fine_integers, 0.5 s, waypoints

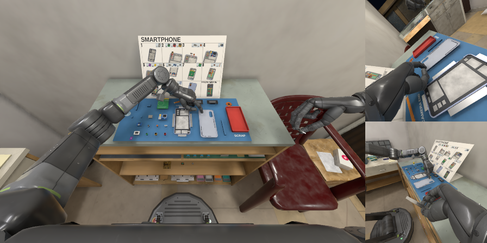R 318 -374 163, -38 47 -79, 73 68 5, 3, tips 14 38 124, 23 55 125, 6 55 125, -10 43 56, -22 41 51. L 529 -37 15, -1 -16 -99, 9 98 -16, 0, tips 32 -78 94, 29 -110 121, 5 -40 64, -10 -37 59, -22 -37 55. Base. Head 0 50. Camera 88 -3 496, 61 0 -79, 0 -100 0
31776,-37438,16257,-9921,-23292,-4038,275,1428,3755,12392,2320,5519,12477,576,5542,12539,-1025,4318,5597,-2182,4146,5108,52930,-3710,1523,-1360,-31220,2451,0,3244,-7821,9426,2866,-10998,12107,540,-4027,6380,-1005,-3749,5911,-2211,-3707,5493,0,0,0,-17,8743

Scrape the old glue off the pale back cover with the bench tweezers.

30666,-37245,14634,-10375,-22781,-4359,0,1676,5340,11780,2174,4698,12173,566,4788,12186,-1063,4276,5553,-2139,4142,5103,52900,-3612,1079,-1389,-31260,2223,0,3311,-7755,9447,2855,-10406,12405,542,-4029,6370,-1008,-3754,5889,-2193,-3710,5493,2,-8,-1,-39,8723
